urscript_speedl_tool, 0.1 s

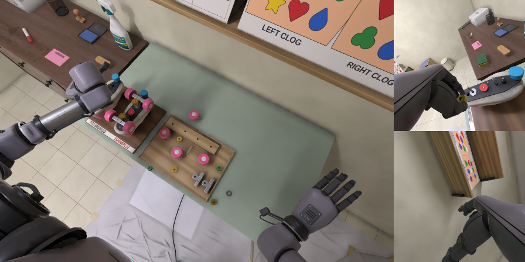R 368 570 44, 82 44 37, 18 -80 57, 96, tips 15 -12 123, 26 105 124, 5 106 125, -16 106 122, -40 102 103. L -409 661 397, 0 100 0, 94 0 -33, 14, tips 15 -30 124, 21 -59 126, 5 -60 125, -12 -43 56, -28 -40 51. Base. Head 33 69. Camera 869, 0 93 36, 100 0 0

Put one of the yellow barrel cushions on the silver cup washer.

speedl(in_tool([0.000, 0.000, 0.000, 0.00, 0.00, 0.00]), a=5) # right
rq_move(0) # right
set_thumb([0.000, 0.000, 0.000]) # right
set_index([0.000, 0.000, 0.000]) # right
set_middle([0.000, 0.000, 0.000]) # right
set_ring([0.000, 0.000, 0.000]) # right
set_little([0.000, 0.000, 0.000]) # right
speedl(in_tool([0.048, -0.099, 0.026, 0.04, 0.02, -0.33]), a=5) # left
rq_move(255) # left
set_thumb([0.000, 0.000, 0.000]) # left
set_index([0.000, 0.000, 0.000]) # left
set_middle([0.000, 0.000, 0.000]) # left
set_ring([0.000, 0.000, 0.000]) # left
set_little([0.000, 0.000, 0.000]) # left
set_base([0.000, 0.000, 0.00])
set_head([0.00, 0.00])
